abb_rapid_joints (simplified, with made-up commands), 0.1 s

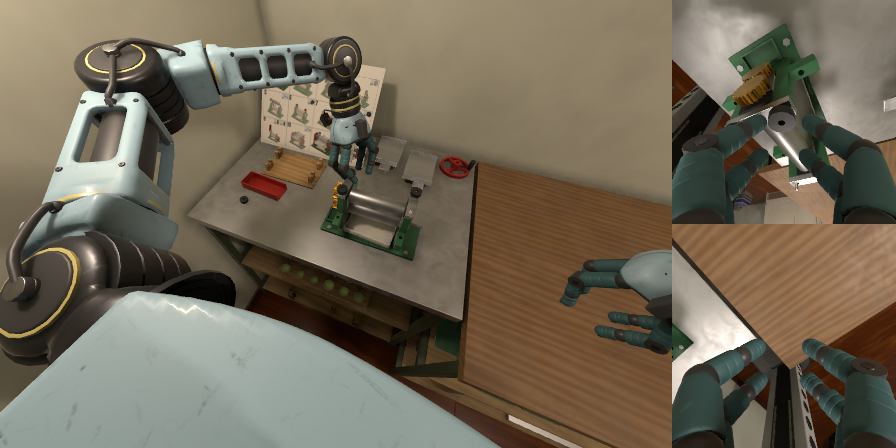R joints 83 73 -68 128 -82 104 -4, 371 -265 215, 0 0 -100, -51 -86 0, 32, tips 19 -24 131, 19 24 131, -19 24 131, -19 -25 131. L joints 105 49 -105 90 -62 81 17, 494 185 183, -12 -30 -95, 93 -36 0, 31, tips 19 24 132, 19 -23 131, -19 -23 131, -19 23 131. Torso joints 713. Base. Head 29 56. Camera 116 34 561, 49 27 -83, 48 -88 0
T_ROB_R: MoveAbsJ [83.4,73.0,-67.7,127.6,-81.9,103.6,-4.4], v10, fine, tool0;
T_ROB_R: g_MoveTo 32.4;
T_ROB_R: Set_thumb [18.6,-24.3,130.7];
T_ROB_R: Set_index [18.6,24.3,130.9];
T_ROB_R: Set_middle [-18.6,24.1,131.0];
T_ROB_R: Set_ring [-18.6,-24.7,131.4];
T_ROB_L: MoveAbsJ [105.2,48.7,-105.0,90.2,-62.2,80.9,17.0], v10, fine, tool0;
T_ROB_L: g_MoveTo 30.9;
T_ROB_L: Set_thumb [18.8,23.7,131.6];
T_ROB_L: Set_index [18.6,-23.4,131.1];
T_ROB_L: Set_middle [-18.6,-22.9,131.2];
T_ROB_L: Set_ring [-18.6,22.8,131.2];
Set_torso [712.7];
Set_base [0.0,0.0,0.0];
Set_head [28.5,56.1];

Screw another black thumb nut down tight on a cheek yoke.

T_ROB_R: MoveAbsJ [83.4,73.0,-67.7,127.6,-82.0,103.6,-4.4], v10, fine, tool0;
T_ROB_R: g_MoveTo 32.0;
T_ROB_R: Set_thumb [18.6,-24.9,130.6];
T_ROB_R: Set_index [18.6,24.1,130.9];
T_ROB_R: Set_middle [-18.6,24.7,130.5];
T_ROB_R: Set_ring [-18.6,-25.3,130.6];
T_ROB_L: MoveAbsJ [109.4,55.0,-108.5,101.5,-70.5,68.6,60.7], v500, fine, tool0;
T_ROB_L: g_MoveTo 31.1;
T_ROB_L: Set_thumb [18.8,23.6,131.6];
T_ROB_L: Set_index [18.6,-23.2,131.0];
T_ROB_L: Set_middle [-18.6,-22.1,131.2];
T_ROB_L: Set_ring [-18.6,22.3,131.3];
